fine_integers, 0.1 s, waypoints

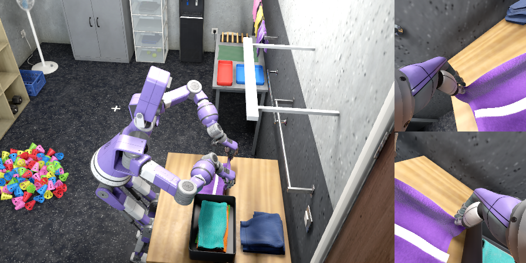R 553 -44 875, 3 0 -100, 100 -1 3, 0, tips 16 38 125, 22 51 126, 4 51 125, -12 47 122. L 564 172 876, 4 0 -100, -100 1 -4, 0, tips 14 -38 125, 22 -53 126, 3 -50 125, -12 -47 122. Base. Camera 473 -1353 2391, -6 75 -66, 100 10 2
55293,-4359,87543,22183,21945,414,0,1567,3790,12534,2178,5102,12586,392,5133,12532,-1239,4695,12180,56389,17217,87603,-21919,22152,-461,0,1399,-3835,12548,2159,-5269,12636,307,-5035,12544,-1234,-4723,12155,0,0,0

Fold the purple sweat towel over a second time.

52307,-4649,88543,22215,21976,301,0,1977,7785,10450,1822,2741,11464,488,4064,11953,-1238,4766,12179,53403,16926,88603,-21940,22193,-276,0,2020,-7893,10392,1852,-2751,11383,483,-3966,11935,-1224,-4806,12159,27,48,-1
